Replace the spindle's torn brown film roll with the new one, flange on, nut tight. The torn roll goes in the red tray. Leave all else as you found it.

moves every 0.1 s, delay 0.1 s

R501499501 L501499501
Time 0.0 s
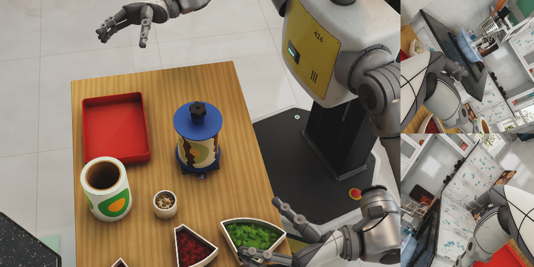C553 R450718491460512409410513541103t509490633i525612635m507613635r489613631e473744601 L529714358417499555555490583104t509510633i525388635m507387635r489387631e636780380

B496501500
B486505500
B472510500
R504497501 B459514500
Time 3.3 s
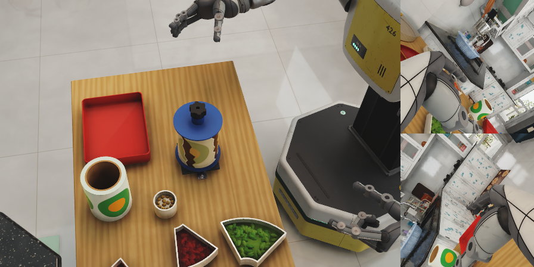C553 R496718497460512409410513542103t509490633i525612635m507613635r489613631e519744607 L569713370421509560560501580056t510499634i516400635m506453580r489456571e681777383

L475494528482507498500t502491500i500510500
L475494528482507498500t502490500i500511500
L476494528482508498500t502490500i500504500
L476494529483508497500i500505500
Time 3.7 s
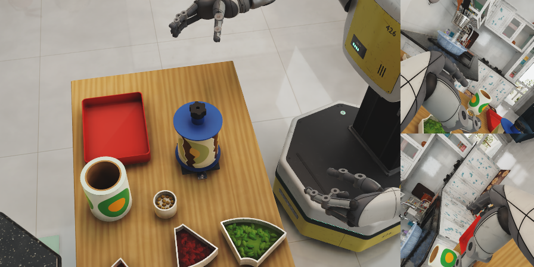C553 R496718497460512409410513542103t509490633i525612635m507613635r489613631e519744607 L558712382428528564569519569039t512488634i516413636m506453580r489456571e673770376

L475494529483507497500t500496499i501507499m500500499
L475494529482507498500t499504500i500501500m501500500e472478485
L475494529482508498500t500501500i499500500e471478486
L475494529483508498500t500498500i500502500e470475487
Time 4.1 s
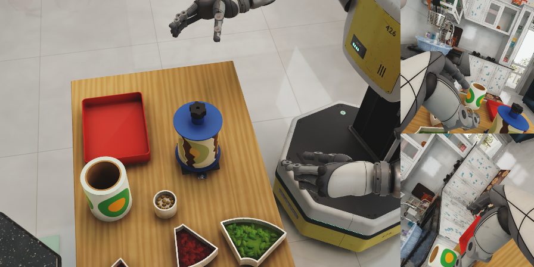C553 R496718497460512409410513542103t509490633i525612635m507613635r489613631e519744607 L547711395437548561578533554034t513485634i517417635m507453580r489456571e663760368

L475494529483508498500t501483498i502517497m500500498r500500498e467474489
L476494529482507498500t500499500i500499500m499500500r500501500e465474491
L476494529482507498500t500501500i499496500r500500501e462475494
R501499501 L475494530483508498500i499490502r500500501
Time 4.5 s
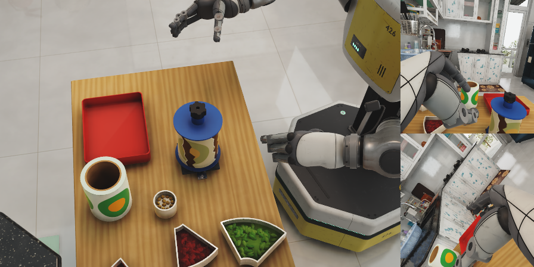C553 R496718497460512409410513542103t509490633i525612635m507613635r489613631e519744607 L537710407446565553584542534023t514478634i517423635m507453579r489457571e649748363

L475494530483508498500
L475495530482507498500t500501500
L475494530482507498500
L475494531483508498500
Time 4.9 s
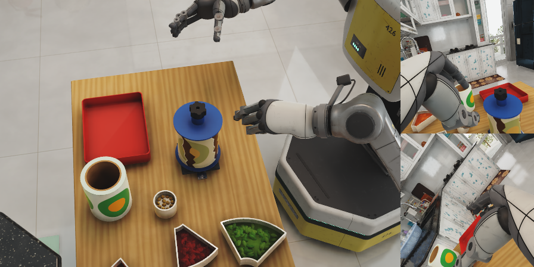C553 R496718497460512409410513542103t509490633i525612635m507613635r489613631e519744607 L526708419454580539589545513031t513482634i516416636m506453580r489457571e632737363

L475495531483508498500
L475495531482508498500
L476495531483508498500
L478495528484507499500
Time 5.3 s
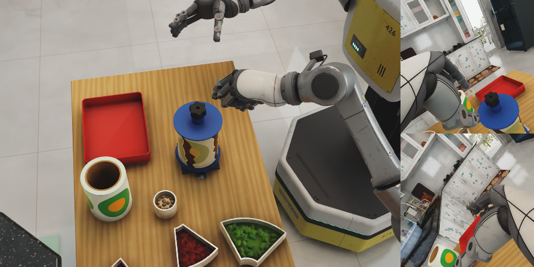C553 R496718497460512409410513542103t509490633i525612635m507613635r489613631e519744607 L515707431461590522590542490031t513482634i516416636m506453580r489457571e613726367

L482496523486505499500
L489497515492503499500
L497498507497502500500
L501499501
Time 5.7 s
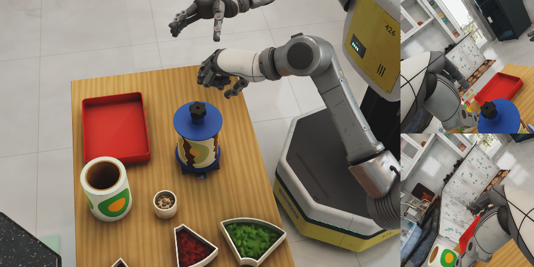C553 R496718497460512409410513542103t509490633i525612635m507613635r489613631e519744607 L508706439464593509590537477031t513482634i516416636m506453580r489457571e600718373

hold
hold
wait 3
L502498499
hold
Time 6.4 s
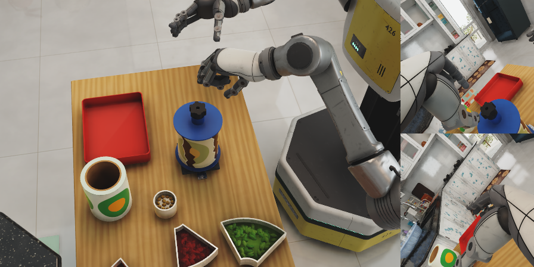C553 R496718497460512409410513541103t509490633i525612635m507613635r489613631e519744607 L508706439464593509590537477031t513482634i516416636m506453580r489457571e599718374

L501499500
hold
L500501501500501499500t500499500i500501499
L497505501498506497500
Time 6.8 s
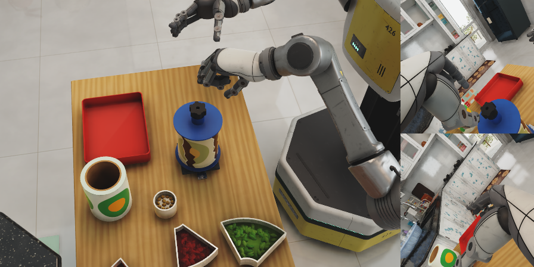C553 R496718497460512409410513541103t509490633i525612635m507613635r489613631e519744607 L508706439464593509590537477031t513482634i516416636m506453580r489457571e599718374

L493509501496511495500
L491512501495514493500
L490512502495515492500
L490512502495515492500
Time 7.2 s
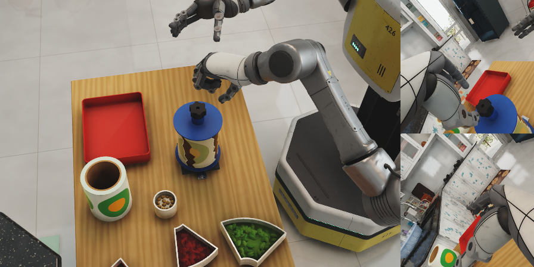C553 R496718497460512409410513542103t509490633i525612635m507613635r489613631e519744607 L505711439474596509587527459030t513481634i517417635m506453580r489457571e597716375

L491513502495515492500
L491514502495515492500
L491515502495515492500
L491517502495515492500
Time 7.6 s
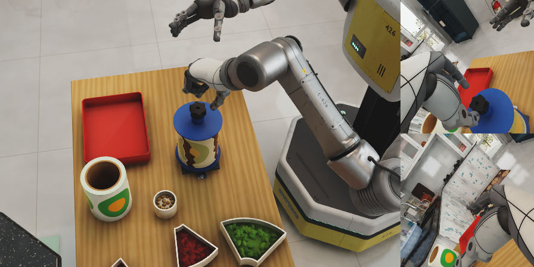C553 R496718497460512409410513542103t509490633i525612635m507613635r489613631e519744607 L501718440488599506578513439030t513481634i517417635m506453580r489457571e591714379

L493519502495514493500
L496520501496510495500
L499518500497507496500
L501510500
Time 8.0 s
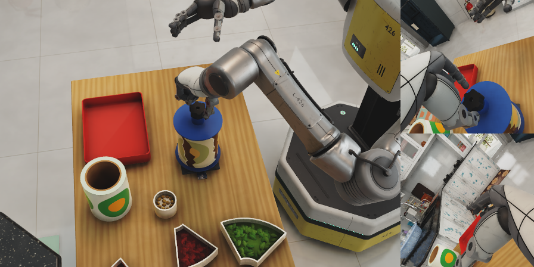C553 R496718497460512409410513541103t509490633i525612635m507613635r489613631e519744607 L498726441499600501566501425030t513481634i517417635m506453580r489457571e584714385

L501502500
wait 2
Lt500498500i499501500
Lt501495500i500505500
Lt501492500i500508500
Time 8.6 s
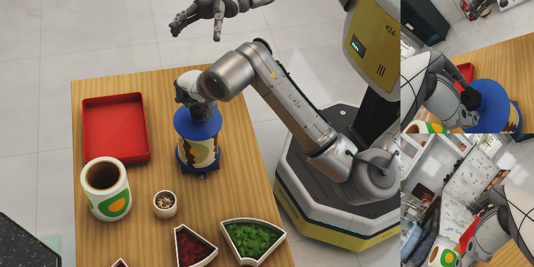C553 R496718497460512409410513541103t509490633i525612635m507613635r489613631e519744607 L498728441500600500565500424029t514480634i516418635m506453580r489457571e584715386

Lt502490500i500511500
Lt502490500i500511500
Lt500501500i500499500
Lt500491497i501509497m500500498r500500498
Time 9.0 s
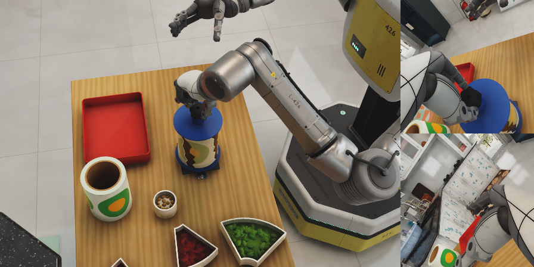C553 R496718497460512409410513541103t509490633i525612635m507613635r489613631e519744607 L498728441500600500565500424017t515473634i516427636m506453580r489457571e584715386

Lt501480493i503519493m500500496r500500497
Lt502476492i503523492r500500497
Lt501482496i502517496m500500497r500500497
L501498501500495500500t501480495i503519495m500500497r500500497
L501498501500480500500t501478494i503521494m500500497r500500497
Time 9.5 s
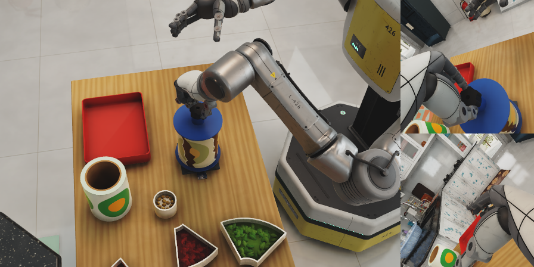C553 R496718497460512409410513541103t509490633i525612635m507613635r489613631e519744607 L498728441500600500565500424014t515471633i516428634m507453576r489456568e584715386

L501499500500466500500t501484496i502515496m500500497r500500497
L502499500500460500500t502479494i502517494m500500497r500499497
L502499501500464501500t502475492i502521492m500500497r500499497
L502499501500479501500t503471490i503525490m500500497r500499497
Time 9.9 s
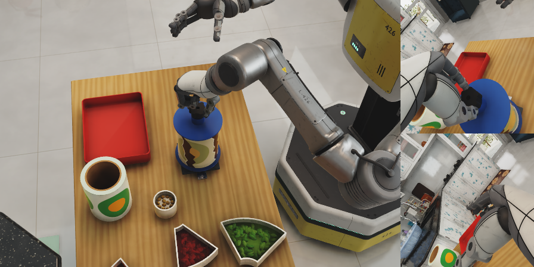C553 R496718497460512409410513541103t509490633i525612635m507613635r489613631e519744607 L498728441501600500590499457014t515472634i518429635m507453572r489456564e586713383

Lt503467488i504529488m500499497r500499498
Lt504464486i506532486
Lt504464485i506533485r500498499
Lt502476492i504522492r500499499
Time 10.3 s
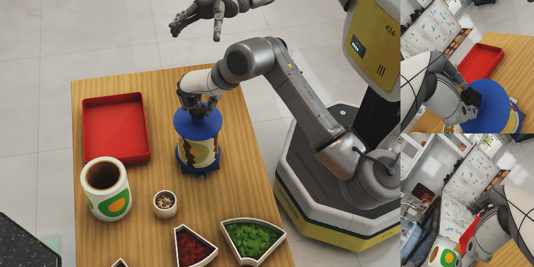C553 R496718497460512409410513541103t509490633i525612635m507613635r489613631e519744607 L498728441500600500597500474014t515471634i516430635m507452569r489455561e586713383

Lt500494499i501505499r500501500
Lt500501500i501500500m500500501
Lt500501500i500499500r500501501
Lt500501500
Lt500501500i500500499
Lt499503500i500497500
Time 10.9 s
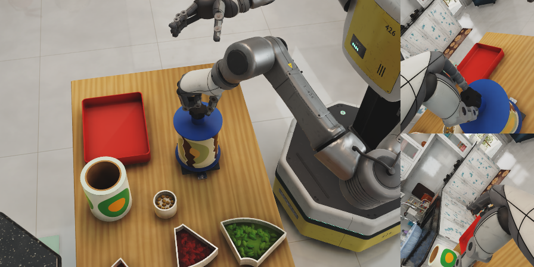C553 R496718497460512409410513541103t509490633i525612635m507613635r489613631e519744607 L498728441500600500597500474018t515474634i516427635m507452569r489455561e586713383

Lt499508499i500492500m500501504r500501504
Lt498511500i500487501m500500506r500501506
Lm500500507r500501506
Lm500500506r500501506
Lm500501505
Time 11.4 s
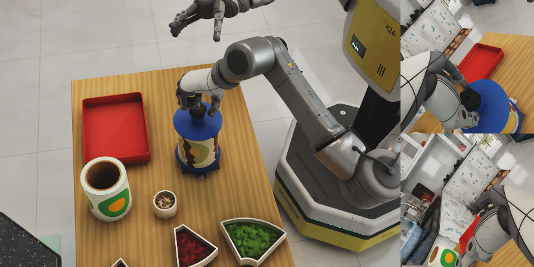C553 R496718497460512409410513541103t509490633i525612635m507613635r489613631e519744607 L498728441500600500597500474033t513483634i516415635m507452575r489456567e586713383

Lr500500503
Lm500500502
L503500499501499502500
L508501497502499507500
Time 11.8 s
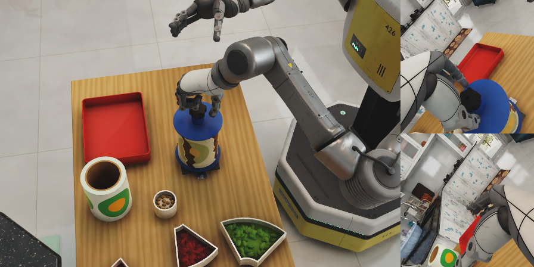C553 R496718497460512409410513541103t509490633i525612635m507613635r489613631e519744607 L498728441500600500597500474036t513485634i516414635m507453580r489457571e586713383

L513503496503501512500
L513504496504502514500
L509504495504503514500
L506505489504503514500
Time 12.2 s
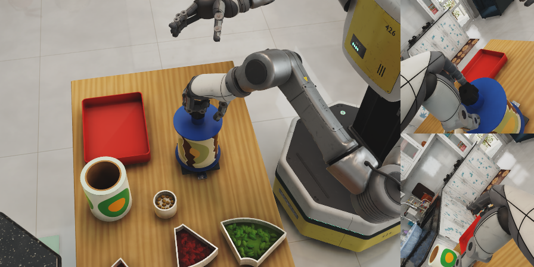C553 R496718497460512409410513541103t509490633i525612635m507613635r489613631e519744607 L501729440485599504595516474036t513485634i516413635m507453580r489456571e594720377

L506504483504503513500
L511503482504503509500
L515501487502503505500i499505500
L518500494501503502500i500507500
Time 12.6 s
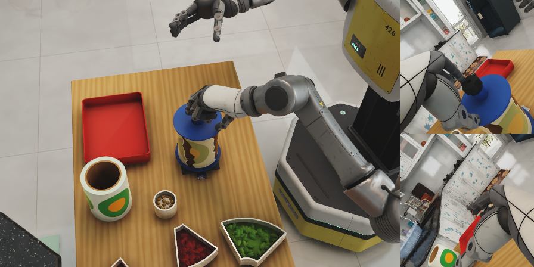C553 R496718497460512409410513541103t509490633i525612635m507613635r489613631e520744607 L503731435468594511589534471039t513485634i516408635m507453580r489456571e605730371

L519499502500503501500i501508500
L517499509500504500500i503509500
L512499515500505500500i503507500
L505500518500504499500i503503500
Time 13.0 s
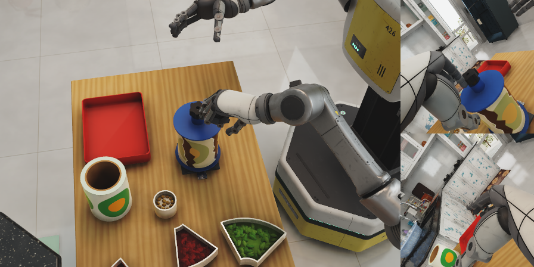C553 R496718497460512409410513541103t509490633i525612635m507613635r489613631e519744607 L510731434466593512587537468035t513485634i514415635m507453580r489456571e611731368

L498500518500504499500i502500500
L491499516500504500500i501498500
L487499511500503500500i500496501
L484499504500503500500i500494501
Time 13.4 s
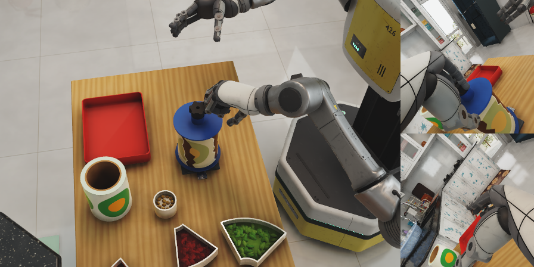C553 R496718497460512409410513541103t509490633i525612635m507613635r489613631e519744607 L510731441467593514586536463032t513485634i518420635m507453580r489456571e607732370

L483499497500503500500i499492501
L484499489500503500500i498492500
L489499484500503500500i498493500
L496498481500502501500i498496500
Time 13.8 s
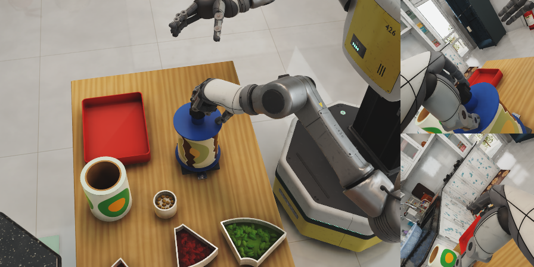C553 R496718497460512409410513542103t509490633i525612635m507613635r489613631e519744607 L503731441468593516584536459035t513485634i518414636m507453580r489456571e603731373

L502498480500502501500
L508499482500502500500
L514499486500503500500i499504499
L518499493500503500500i499506499
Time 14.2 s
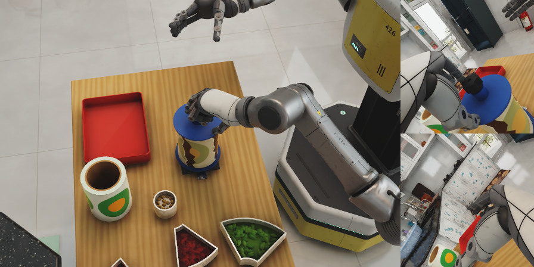C553 R496718497460512409410513541103t509490633i525612635m507613635r489613631e519744607 L502731433468593517582536455039t513485634i516407636m507453580r489456571e607729370

L519498500500503500500i501509500
L518498508500504500500i503509500
L516498518500505500500i503512500
L510500525500506500500i503507500
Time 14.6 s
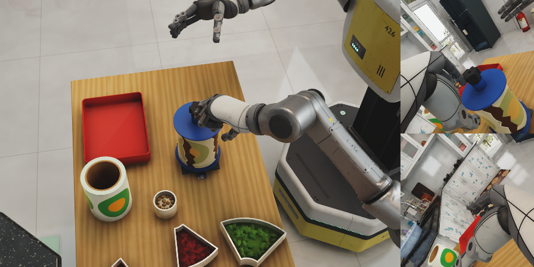C553 R496718496460512409410513541103t509490633i525612635m507613635r489613631e519744607 L508731430469593518581536454038t513485634i514410635m507453580r489456571e613729367

L499500520500505500500
L491500515500504500500i502498501
L487500510500504500500i501495501
L484499505499504500500i500493501
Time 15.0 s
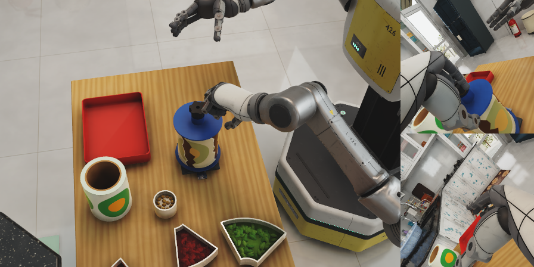C553 R496718497460512409410513541103t509490633i525612635m507613635r489613631e519744607 L509731439470593521577537448032t513485634i517421635m507453580r489456571e609730369

L482499498499503500500i499491501
L484499490500502500500i498492501
L488499485500502500500i498494500
L495499482500503500500i497497500
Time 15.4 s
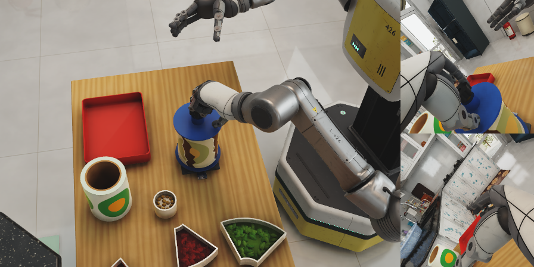C553 R496718497460512409410513542103t509490633i525612635m507613635r489613631e519744607 L502731439471593522575536444036t513485634i518413636m507453580r489456571e603729372

L501499481500503500500i498500499
L508499482500502500500i498503500
L513498486500502500500i499504500
L517498493500503501500i500506500
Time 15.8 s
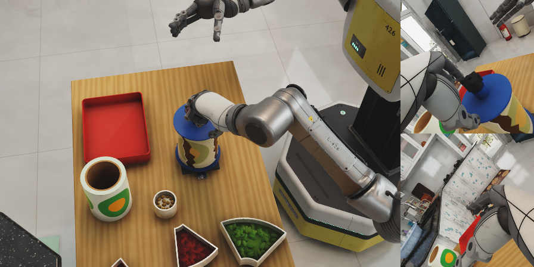C553 R496718497460512409410513541103t509490633i525612635m507613635r489613631e519744607 L501731432473593523572536441039t513485634i515407635m507453580r489456571e605728371

L519499500500503501500i502508500
L519498509500504500500i503510500
L517498519500506500500i504511500
L508499521500505500500i503503500
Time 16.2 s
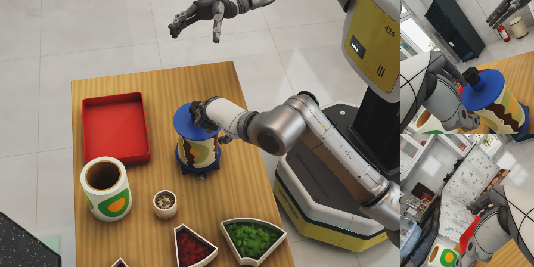C553 R496718496460512409410513541103t509490633i525612635m507613635r489613631e519744607 L508731430473593524571536439036t513485634i514414635m507453580r489456571e611728368

L499500519500504500500
L492500516500504500500i501497500
L487499512500504500500i500494501
L483499506500504500500i499492501
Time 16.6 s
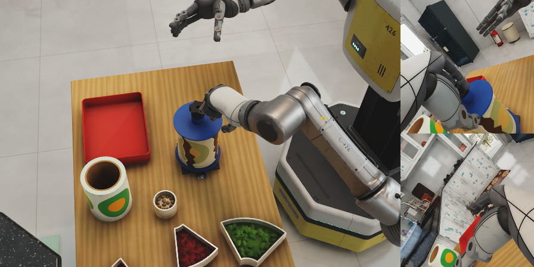C553 R496718497460512409410513541103t509490633i525612635m507613635r489613631e519744607 L508730438474593526566537435032t513485634i518421635m507453580r489456571e607729370

L481499499500503500500i498490501
L483499491500502500500i498492500
L488499485500502500500i498495500
L494498482500503500500i498498499
